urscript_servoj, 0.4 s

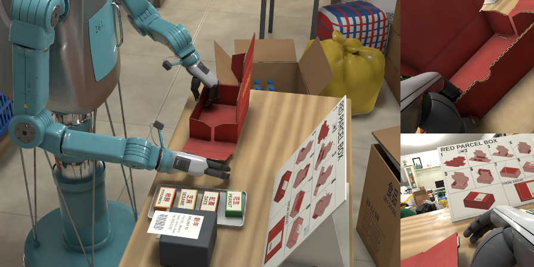R joints -6 12 -1 97 47 -20 22, 488 -209 22, 49 67 -56, 86 -49 16, 66, tips 16 5 124, 21 86 126, 4 86 125. L joints 21 27 -49 117 6 -84 50, 393 111 21, -10 0 -99, -99 9 10, 0, tips 17 -41 122, 21 -53 123, 4 -53 123. Torso joints 328. Base. Camera 711 -1530 1020, -16 82 -55, 98 19 0
servoj([-0.0965, 0.2029, -0.0132, 1.7005, 0.8252, -0.3498, 0.3773]) # right
rq_move(80) # right
set_thumb([0.016, 0.005, 0.124]) # right
set_index([0.021, 0.086, 0.126]) # right
set_middle([0.004, 0.086, 0.125]) # right
servoj([0.3628, 0.4672, -0.8593, 2.0402, 0.0999, -1.4588, 0.8688]) # left
rq_move(255) # left
set_thumb([0.017, -0.041, 0.122]) # left
set_index([0.021, -0.053, 0.123]) # left
set_middle([0.004, -0.053, 0.123]) # left
set_torso([0.328])
set_base([0.000, 0.000, 0.0000])

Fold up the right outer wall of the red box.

servoj([-0.1139, 0.1670, -0.0002, 1.7248, 0.7859, -0.3595, 0.3821]) # right
rq_move(89) # right
set_thumb([0.015, 0.009, 0.124]) # right
servoj([0.3556, 0.4656, -0.8664, 2.0102, 0.1008, -1.4408, 0.8681]) # left
set_thumb([0.020, -0.072, 0.105]) # left
set_index([0.019, -0.032, 0.113]) # left
set_middle([0.005, -0.045, 0.119]) # left
set_torso([0.327])
set_base([0.000, 0.000, -0.0001])
